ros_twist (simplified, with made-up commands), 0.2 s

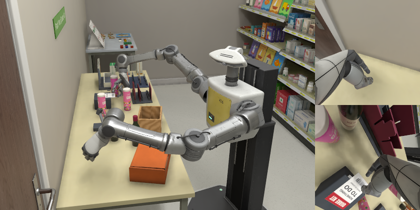R 493 -689 86, 73 26 -63, -67 17 -72, 18, tips 15 27 134, 17 74 135, 7 47 81, -11 43 71. L 816 77 135, -8 -57 -82, -88 -34 32, 5, tips 16 -36 134, 17 -67 137, 7 -47 80, -11 -44 71. Base. Camera 1009 1314 907, -35 -85 -41, -92 38 -1

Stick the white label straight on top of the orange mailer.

right_twist: {linear: {x: 0.040, y: -0.005, z: -0.015}, angular: {x: 0.00, y: 0.00, z: 0.00}}
right_gripper: {position: 0.018}
right_thumb: {thumb_x: 0.000, thumb_y: 0.000, thumb_z: 0.000}
right_index: {index_x: 0.000, index_y: 0.000, index_z: 0.000}
right_middle: {middle_x: 0.000, middle_y: 0.000, middle_z: 0.000}
right_ring: {ring_x: 0.000, ring_y: 0.000, ring_z: 0.000}
left_twist: {linear: {x: 0.000, y: 0.000, z: 0.000}, angular: {x: 0.00, y: 0.00, z: 0.00}}
left_gripper: {position: 0.005}
left_thumb: {thumb_x: 0.000, thumb_y: 0.000, thumb_z: 0.000}
left_index: {index_x: 0.000, index_y: 0.000, index_z: 0.000}
left_middle: {middle_x: 0.000, middle_y: 0.000, middle_z: 0.000}
left_ring: {ring_x: 0.000, ring_y: 0.000, ring_z: 0.000}
cmd_vel: {linear: {x: 0.000, y: 0.000}, angular: {z: 0.00}}
